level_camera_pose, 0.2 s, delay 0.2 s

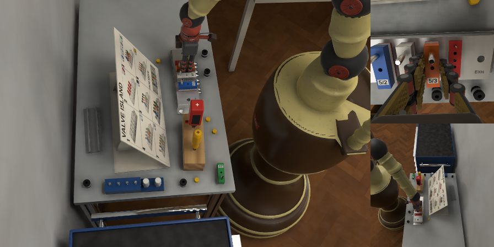R 86 1207 874, -1 100 0, -11 0 99, 21. Base. Camera 1280, 6 89 46, 100 -7 0
R521802469499600500489500599021 B500500500

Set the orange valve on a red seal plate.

R521802469499600500489500599036
